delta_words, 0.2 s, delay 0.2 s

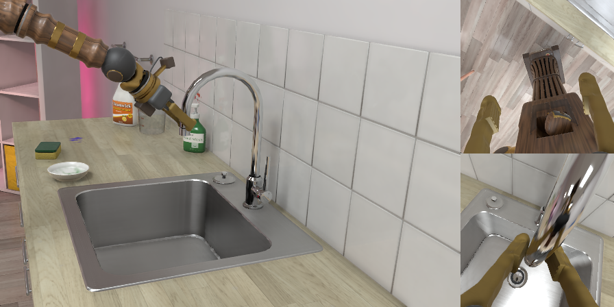R -92 291 1168, 63 65 42, 55 0 -84, 22. L -642 85 1193, 0 100 0, 95 0 -32, 100. Camera 1439, 1 30 95, 100 -4 0

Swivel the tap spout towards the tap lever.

R right 14 up 1 near 21 ccw 4 close 15 L right 0 tipaway 0
